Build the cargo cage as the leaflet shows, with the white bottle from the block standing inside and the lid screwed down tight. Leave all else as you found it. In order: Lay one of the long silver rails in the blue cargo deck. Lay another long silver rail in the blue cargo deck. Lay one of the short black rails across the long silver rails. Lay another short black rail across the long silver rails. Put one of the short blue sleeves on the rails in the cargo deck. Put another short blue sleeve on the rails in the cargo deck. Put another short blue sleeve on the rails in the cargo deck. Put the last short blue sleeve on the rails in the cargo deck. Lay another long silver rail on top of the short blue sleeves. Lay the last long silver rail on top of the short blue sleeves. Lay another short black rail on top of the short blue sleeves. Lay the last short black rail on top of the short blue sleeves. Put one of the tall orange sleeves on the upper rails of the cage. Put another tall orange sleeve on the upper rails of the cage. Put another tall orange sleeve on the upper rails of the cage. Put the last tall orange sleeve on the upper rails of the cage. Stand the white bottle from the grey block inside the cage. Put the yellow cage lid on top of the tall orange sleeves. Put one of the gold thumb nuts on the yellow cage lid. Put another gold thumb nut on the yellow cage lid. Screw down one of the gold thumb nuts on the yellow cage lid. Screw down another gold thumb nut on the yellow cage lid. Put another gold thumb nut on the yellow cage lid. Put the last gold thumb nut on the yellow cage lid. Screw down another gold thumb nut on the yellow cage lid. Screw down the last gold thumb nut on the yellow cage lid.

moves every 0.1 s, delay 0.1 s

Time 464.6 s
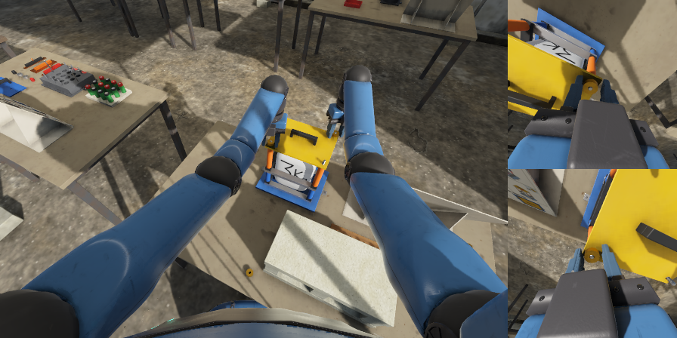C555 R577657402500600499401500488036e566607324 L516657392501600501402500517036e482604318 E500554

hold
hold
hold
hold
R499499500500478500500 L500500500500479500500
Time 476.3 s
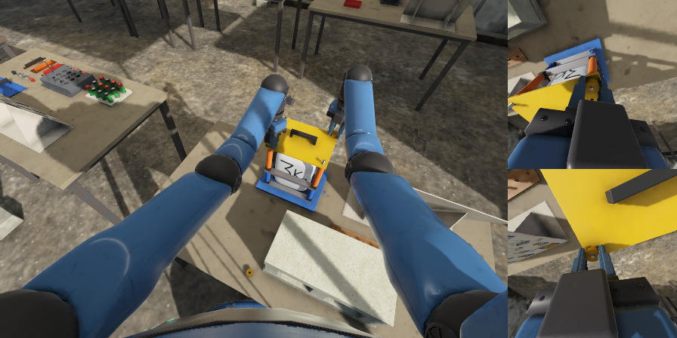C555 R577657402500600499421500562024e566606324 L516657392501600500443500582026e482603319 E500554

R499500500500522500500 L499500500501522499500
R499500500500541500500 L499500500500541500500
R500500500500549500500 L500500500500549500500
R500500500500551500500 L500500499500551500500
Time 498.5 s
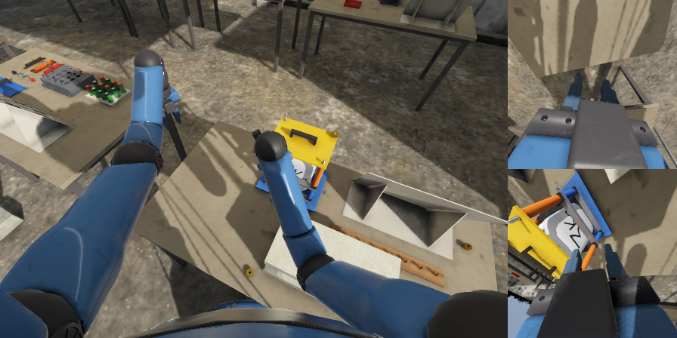C555 R520658358517593534428535441045e539646279 L425647406500600501424500435036e437601327 E500554

R483533461492497503500 L470499495500495501500
R483533460491497504500 L481500496500497501500
R483533460491497505500 L492500498
R481532462492496506500 L499499499500499500500
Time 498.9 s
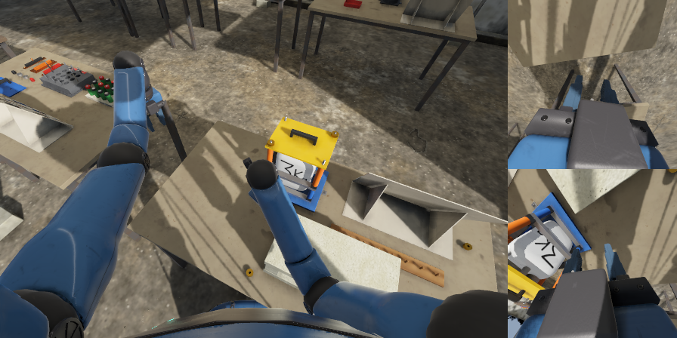C555 R513673340512597523429524434045e542651267 L413647404499600501429500430036e430601326 E500554

R478532464494495506500
R477533464495494506500 L500500500
R478532463495493506500
R481531462494493505500
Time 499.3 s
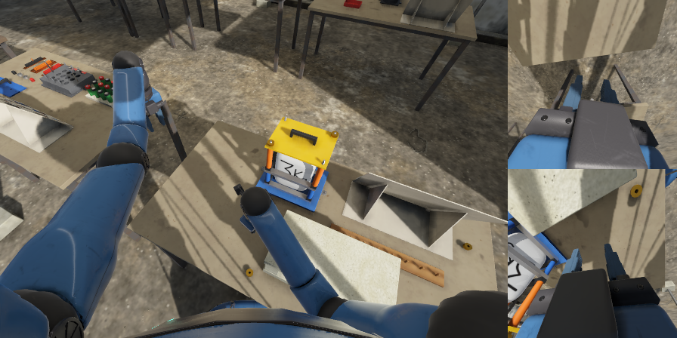C555 R503687324502599515433512426045e547653256 L413647404499600501429500429036e430601326 E500554

R485530462494493503500
R490528464495493501500
R494525468495493500500
R497521472496494500500
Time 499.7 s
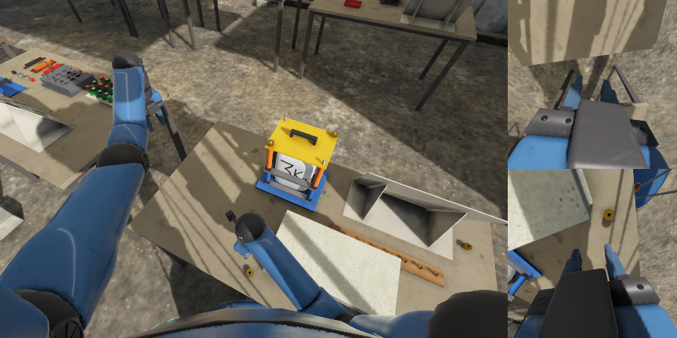C555 R497700308498600507441504419045e552654248 L413647404499600501429500429036e430601326 E500554

R499517475496495499500
R500514480497495499500
R501511485498496499500
R501508489498498499500
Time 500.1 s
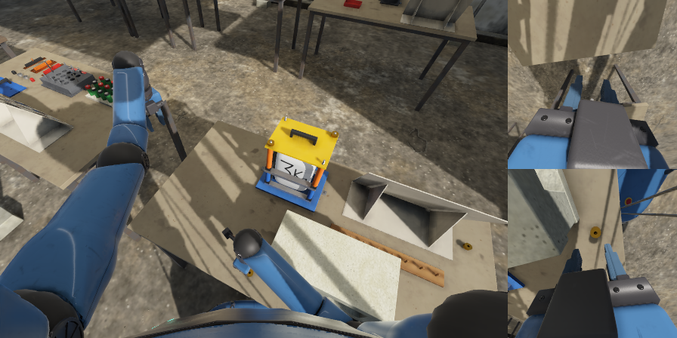C555 R497708298499600501448501415045e556654244 L413647404499600501429500429036e430601326 E500554

R501504493499499499500
R500502496
R500501499500499500500
R500500500
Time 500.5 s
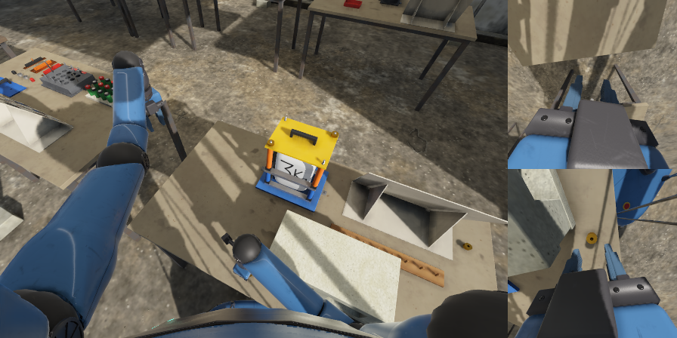C555 R497709295500600500449500414045e557654243 L413647404499600501429500429036e430601326 E500554

hold
hold
hold
R501505500
R501512500
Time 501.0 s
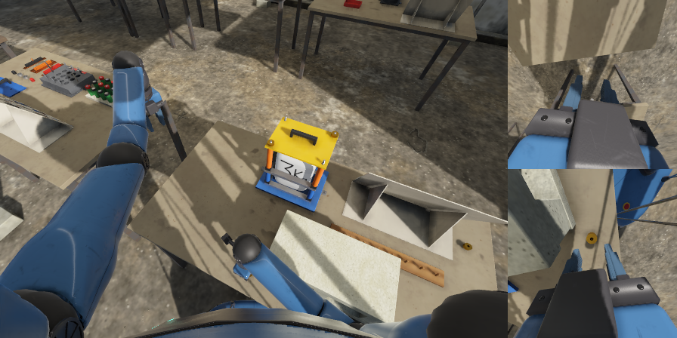C555 R497710295500600500450500413045e557654243 L413647404499600501429500429036e430601326 E500554

R501517500
R501520500
R501521500
R501521500
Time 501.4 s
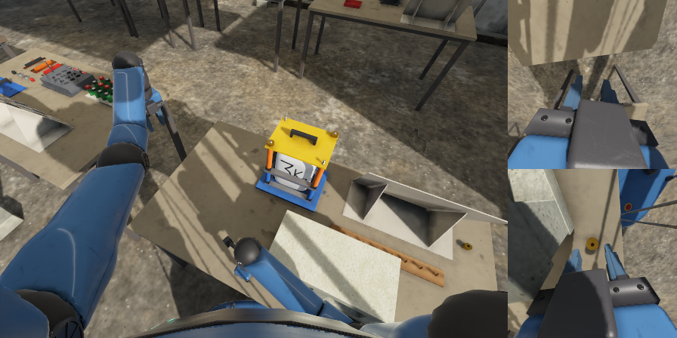C555 R497718295500600500450500414045e557654243 L413647404499600501429500429036e430601326 E500554

R500519500
R500515499
R500510499
R500506500
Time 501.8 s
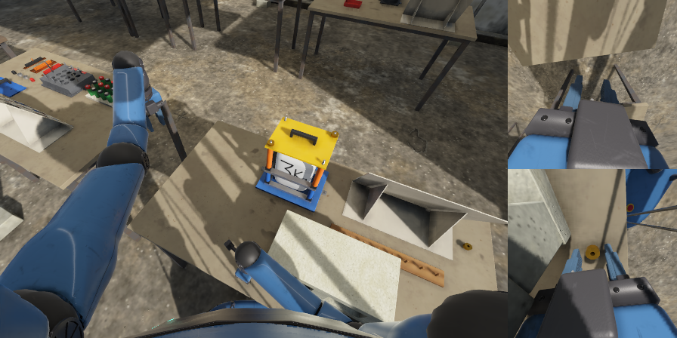C555 R498725295500600500450500414045e557654243 L413647404499600501429500429036e430601326 E500554

R500503500
hold
hold
R500499500499500500460
R500499500499500500460
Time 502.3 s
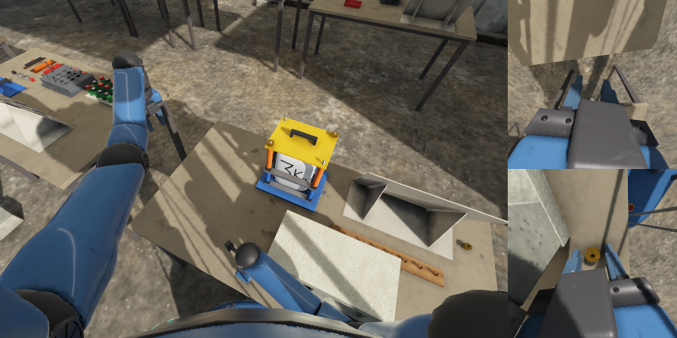C555 R497727295500600500450500414045e557654243 L413647404499600501429500429036e430601326 E500554

R500500500500500500460
R500500499500500500462
hold
hold
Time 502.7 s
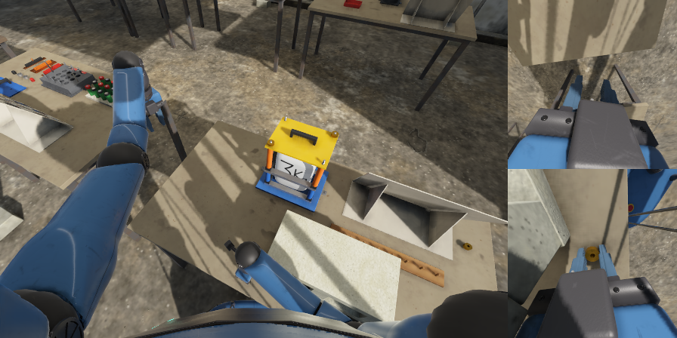C555 R497727295500600500450500414026e556654244 L413647404499600501429500429036e430601326 E500554

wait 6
R501500500
hold
hold
hold
R500491500 L493505495500499500500
R500480500501500500500 L484510490500497500500
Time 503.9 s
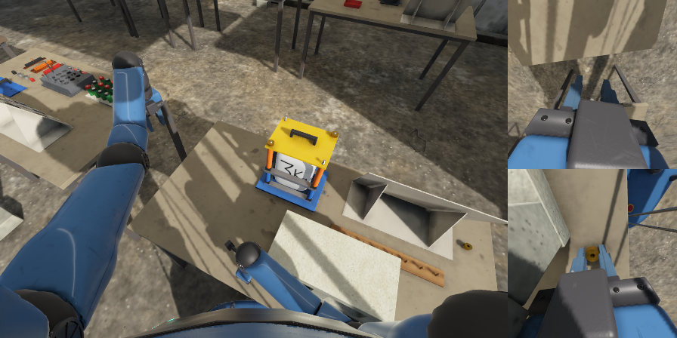C555 R498726295500600499450500414026e557654244 L413647403499600501429500429036e430601326 E500554

R499470501502500501500 L476515484500496500500
R498464505502501502500 L471517480501495500500
R496460514505503504500 L467521475501494500500
R496459524508506507500 L465523471500493500500
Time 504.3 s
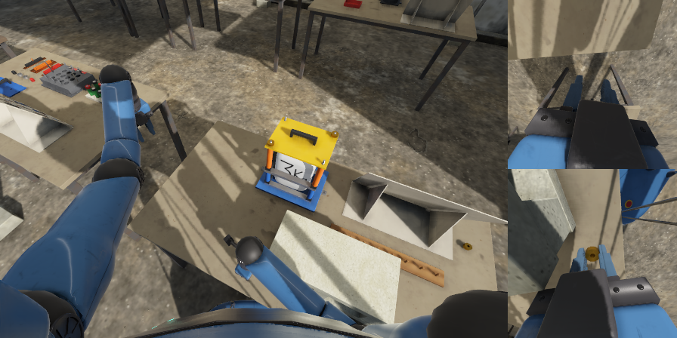C555 R497712297497600503449501414026e558654242 L402654396499600502435501424036e426608321 E500554

R500459529509508508500 L465523468500492500500
R507461531509509508500 L467522467500493500500
R517464528507511506500 L470522464500493501500
R527467524505513504500 L472522461500493501500
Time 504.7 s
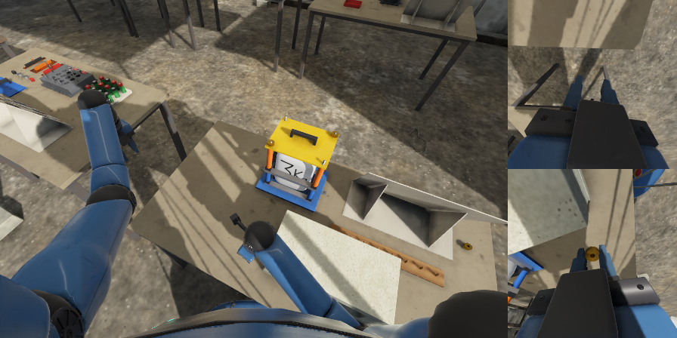C555 R499695310487598517438505422026e558654242 L387664382499600502443501418036e420620310 E500554

R535472518502514503500 L473521459500492500500
R541477513500514502500 L475520458500492500500
R544480510499515501500 L478519457499493500500
R545481509499516501500 L480518455499493500500
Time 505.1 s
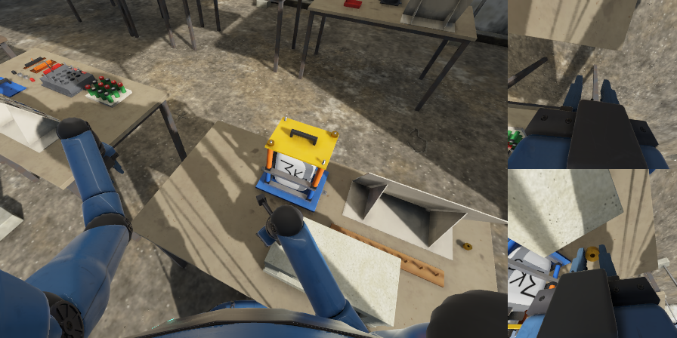C555 R515683317486597522423503437026e559654239 L375674363499600502453501412036e417631297 E500554

R545481508501517502500 L483517454500492500500
R545480508503517501500 L485516453500492500500
R546480507504516499500 L488515451500492500500
R547480505504516498500 L491514450500492501500
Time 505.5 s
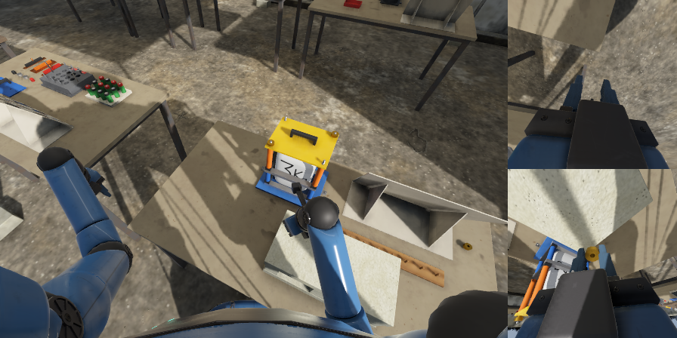C555 R534674321489596527409502458026e558654236 L368681343499600502464501407036e417640283 E500554

R547482501502517497500 L495513450499492501500
R547484498500517497500 L498512449499492500500
R543485499501516498500 L501511448500491500500
R538486501503514498500 L503509449500491500500
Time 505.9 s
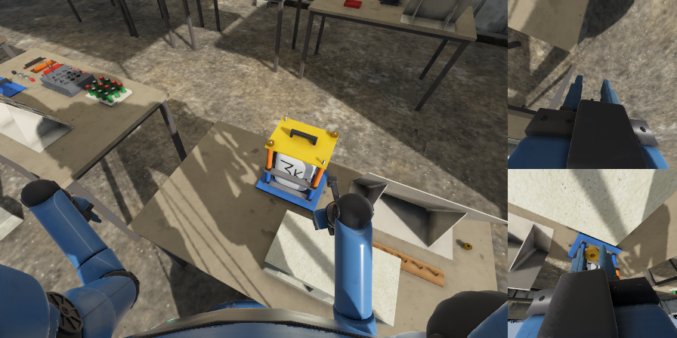C555 R555666321499595531402505482026e556654236 L366687320498600502476501403036e423648269 E500554

R531488503503511498500 L507507449499492500500
R523490503503507499500 L510505449499491500500
R512495502502503499500 L514504449500491500500
L517502451500491500500
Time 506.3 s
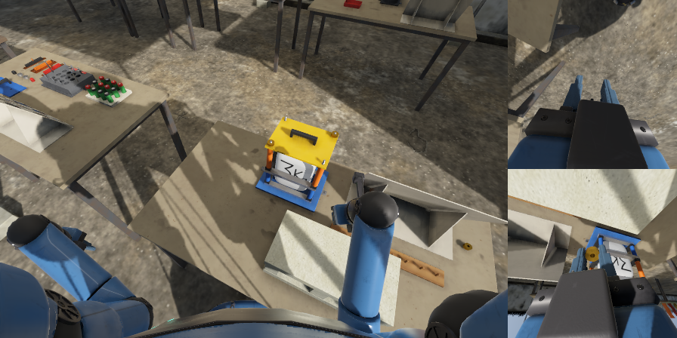C555 R567661322505593535400507496026e554654238 L369690298498600502490501401036e433652255 E500554

R500500500 L518500456499492500500
L518499463499493500500
L516498471499494500500
L513498478499495500500
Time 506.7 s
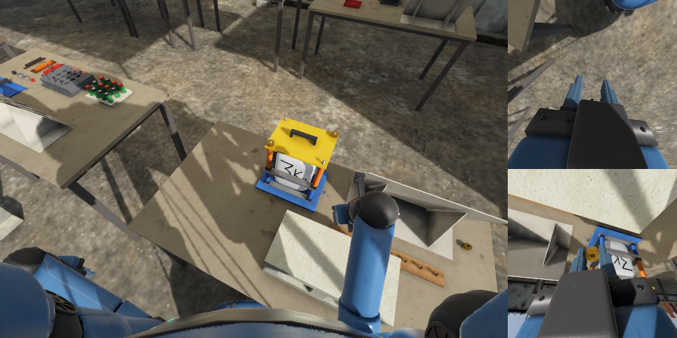C555 R567661322506593536400508496026e554654238 L377690280497600501502501400036e446654246 E500554

L507499488
L502500497500499500500
hold
hold
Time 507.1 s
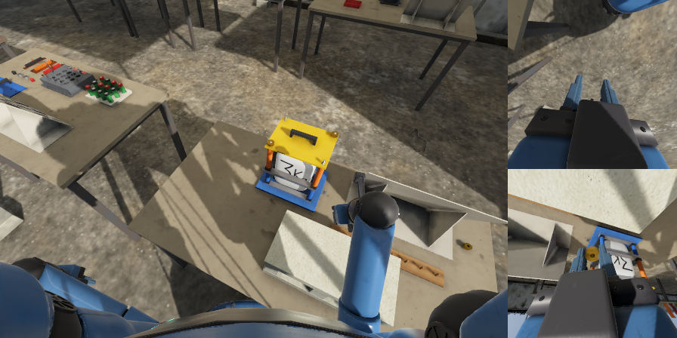C555 R567661322506593535400508496026e554654238 L380689275497600501505501400036e451654243 E500554

hold
hold
B499499499
B497497494
B494494487
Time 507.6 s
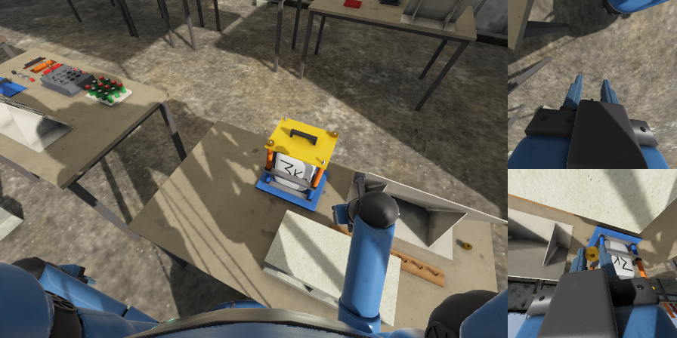C555 R567661322506593535400508496026e554654238 L380689275497600501505501400036e451654243 E500554

L501499499 B491490479
B487486472
B483483466
B480480460
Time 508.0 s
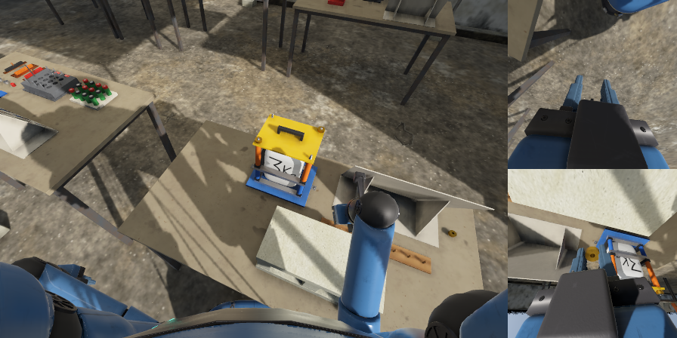C555 R567661322506593535400508496026e555654238 L380689275497600501505501400036e452654243 E500554

B478478453
B475475447
B472473442
B470470437
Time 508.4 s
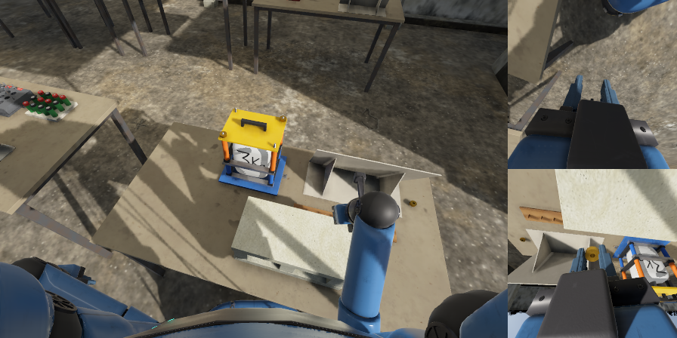C555 R567661322506593535400508496026e554654238 L380689275497600501505501400036e451654243 E500554

B467469433
B465467429
B463465425
B462464422
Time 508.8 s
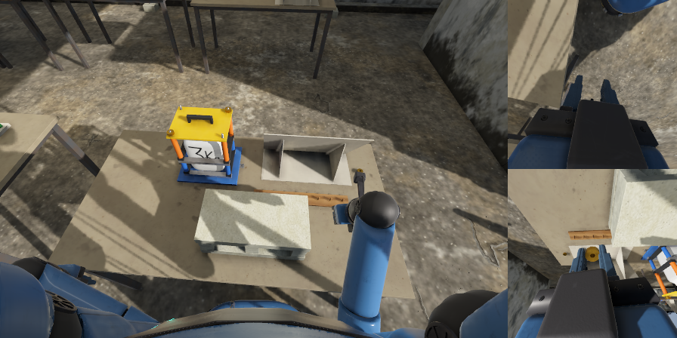C555 R567661322506593535400508496026e554654237 L380689275497600501505501400036e451654243 E500554

R500499499 B461463420
B460462419
B459462418
B459462417
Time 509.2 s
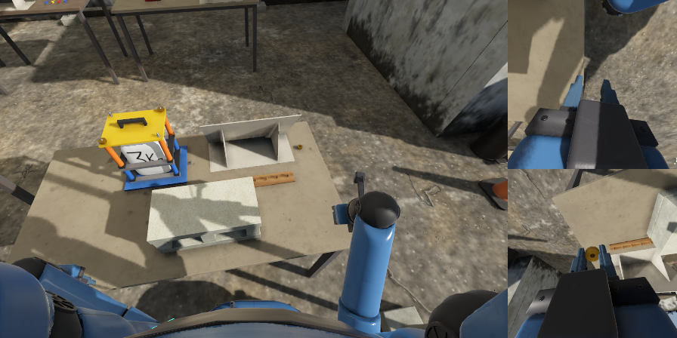C555 R567661322506593535400508496026e554654238 L380689275497600501505501400036e451654243 E500554

B459462417
B460462418
B461463420
B462464422
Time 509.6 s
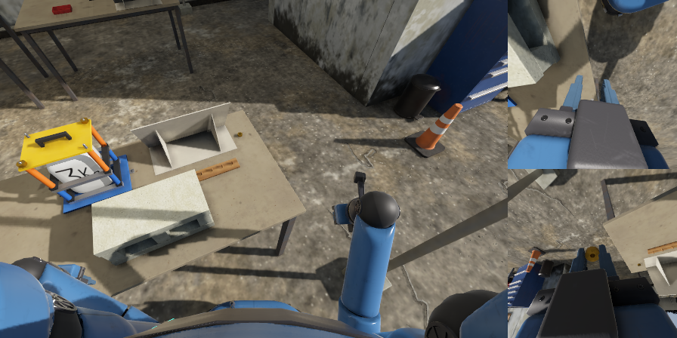C555 R567661322506593535400507496026e554654238 L380689275497600501505501400036e451654243 E500554

B462465424
B464466427
B467468431
B469470435
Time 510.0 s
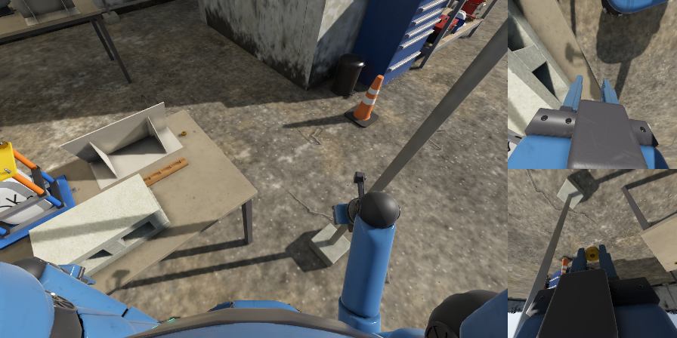C555 R567661322506593535400507496026e554654238 L380689275497600501505501400036e451654243 E500554

B471472440
B474474446
B477477451
B480479457
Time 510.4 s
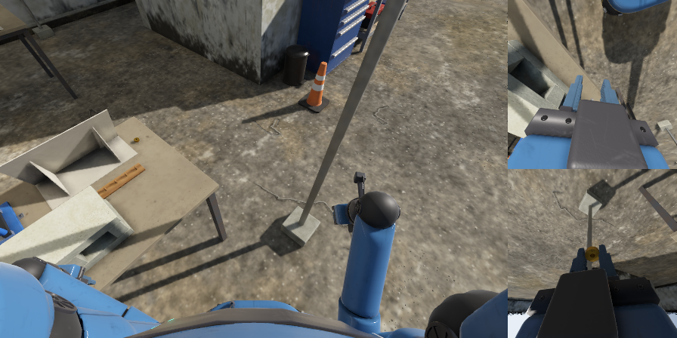C555 R567661322506593536400507496026e554654238 L380689275497600501505501400036e450654243 E500554

B483482463
B486485470
B489489477
B492492484
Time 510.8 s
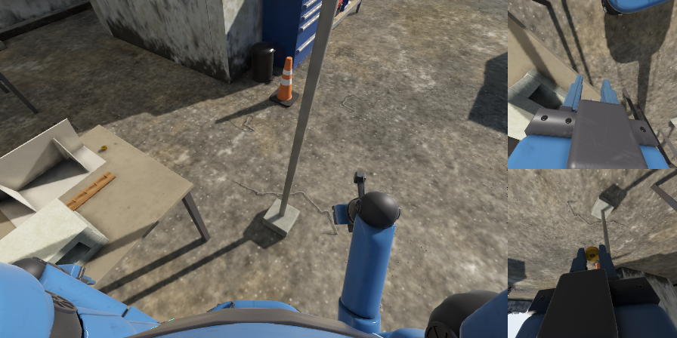C555 R567661323506593536400507496026e554654238 L379689275497600501505501400036e450654244 E500554

B495495490
hold
B500497502
B501494505
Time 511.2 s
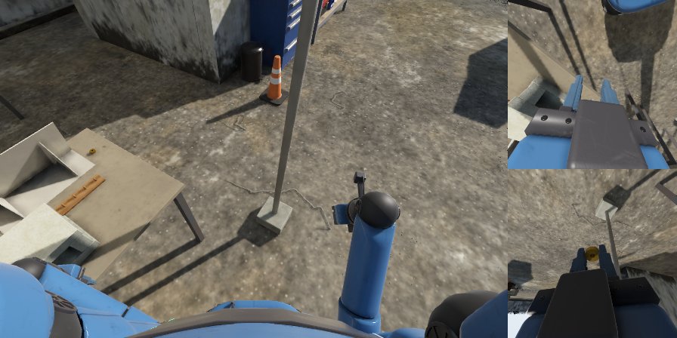C555 R567661323506593536400508496026e554654239 L380689275497600501505501400036e451654244 E500554

B501489507
B500485510
B500480513
B500477515
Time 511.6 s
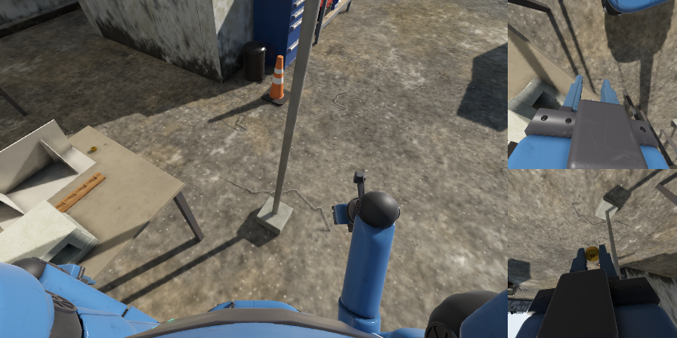C555 R567661322506593535400508496026e555654238 L380689275497600501505501400036e452654243 E500554

B500473517
B500470519
B501467521
B501463524
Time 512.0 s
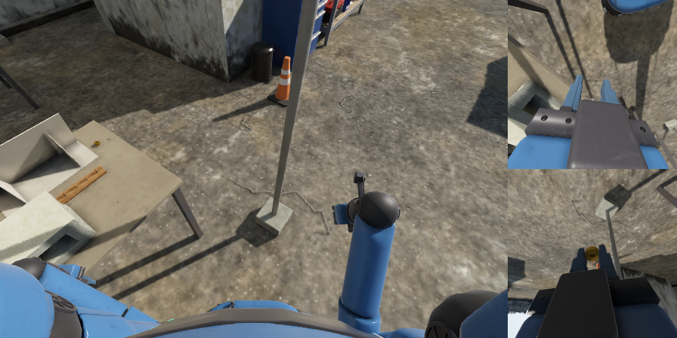C555 R567661322506593536400508496026e555654238 L380689275497600501505501400036e451654243 E500554

B500459526
B500457528
B501454529
B502451531
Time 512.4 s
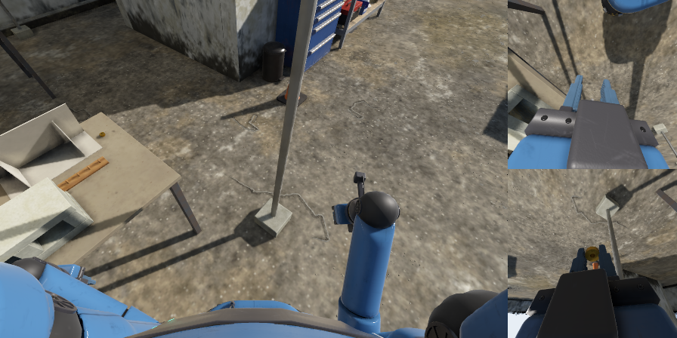C555 R567661322506593535400508496026e554654238 L380689275497600501505501400036e451654243 E500554

B501448533
B501446535
B502444536
B502442537
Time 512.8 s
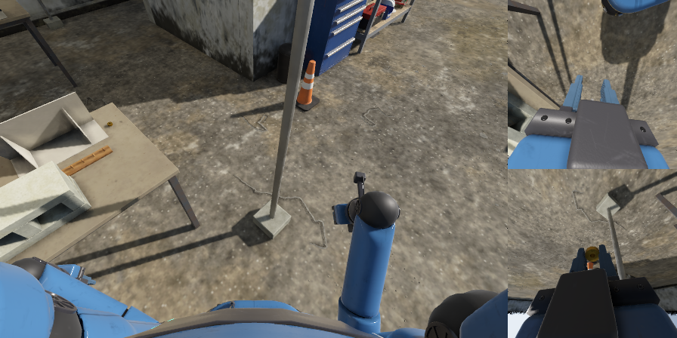C555 R567661322506593535400508496026e555654238 L380689275497600501505501400036e451654243 E500554

B501440538
B502439539
B502439539
B502438540
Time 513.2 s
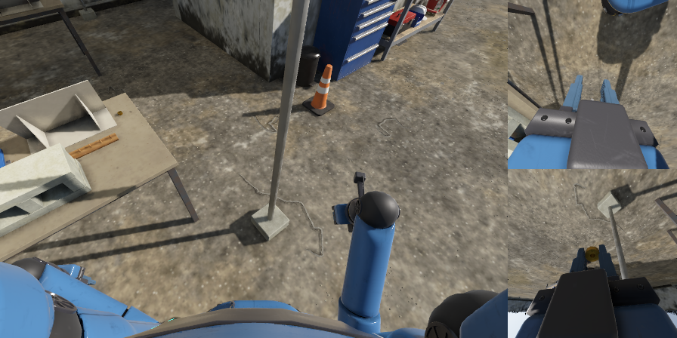C555 R567661323506593536400508496026e554654238 L380689275497600501505501400036e451654244 E500554

B502437541
B502436541
B502436540
B502436541
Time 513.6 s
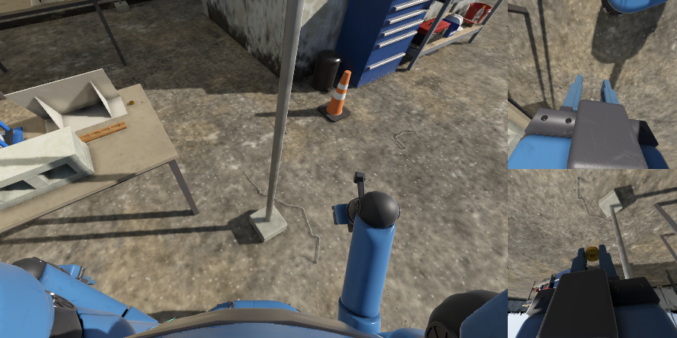C555 R567661323506593536400508496026e558654239 L380689275497600501505501400036e454654243 E500554

B502437541
B502438540
B502439539
B502440539
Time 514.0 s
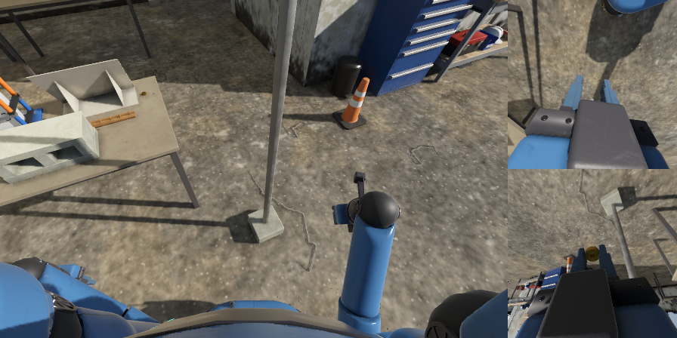C555 R567661323506593536400508496026e554654238 L380689275497600501505501400036e451654244 E500554

B501441538
B501443536
B501445535
B502447534
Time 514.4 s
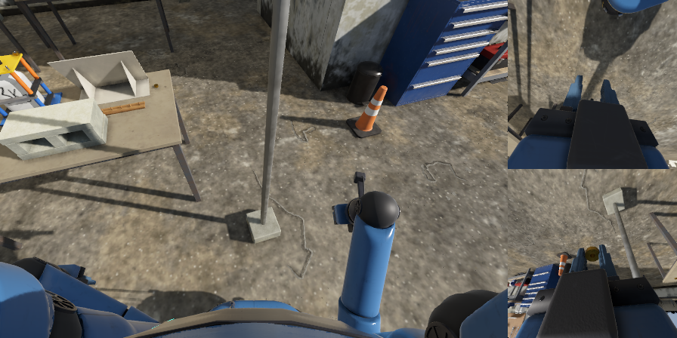C555 R567661322506593535400508496026e554654238 L380689275497600501505501400036e451654243 E500554

B501449532
B501452531
B501455529
B501458527
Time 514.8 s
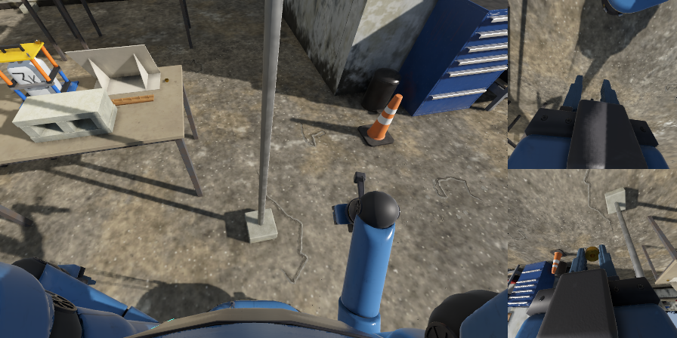C555 R567661322506593535400508496026e554654238 L380689275497600501505501400036e451654243 E500554

B500461525
B500464523
B501468520
B501472518
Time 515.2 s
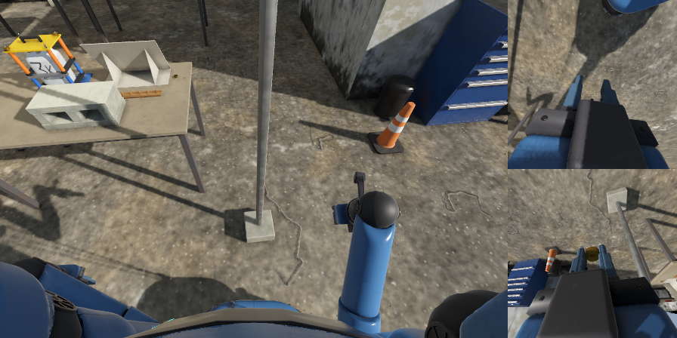C555 R567661322506593535400508496026e554654238 L380689275497600501505501400036e451654243 E500554

B500475516
B500478514
B500483511
B500487509
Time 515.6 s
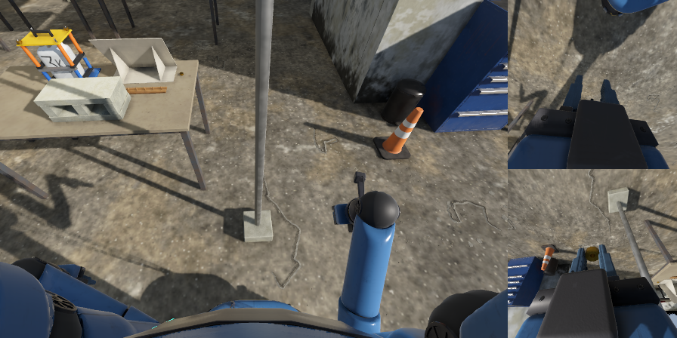C555 R567661322506593535400508496026e554654238 L380689275497600501505501400036e451654243 E500554

B500491506
B500495503
hold
hold
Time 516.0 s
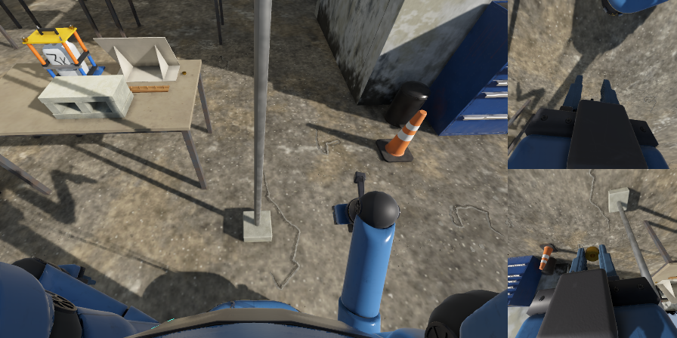C555 R567661322506593536400508496026e554654238 L380689275497600501505501400036e451654243 E500554

hold
hold
hold
hold
